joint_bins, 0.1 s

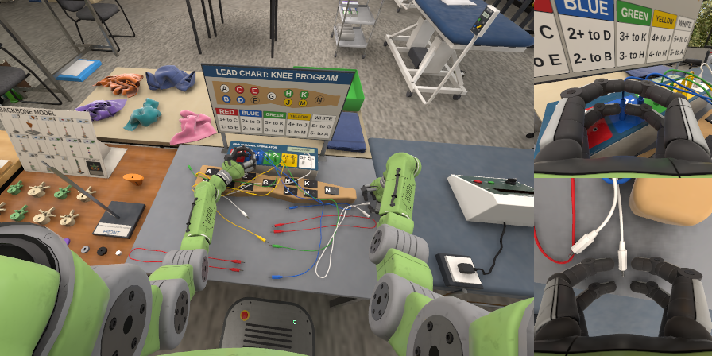R joints 20 23 23 44 35 -109 1, 571 -374 760, 0 0 -100, 97 25 0, 19, tips 19 -18 130, 18 18 130, -18 17 131, -18 -18 131. L joints 10 7 15 53 119 -49 -9, 699 142 874, 87 -50 0, -50 -87 0, 0, tips 18 6 131, 18 -4 131, -18 -10 130, -18 10 130. Torso joints 707. Base. Camera 106 8 1544, 57 6 -82, 11 -99 0

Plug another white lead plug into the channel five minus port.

128 128 127 128 127 129 128 39 128 128 128 128 128 128 128 128 128 128 128 128 128 128 128 128 128 128 128 0 128 128 128 128 128 128 128 128 128 128 128 128 128 128 128 128
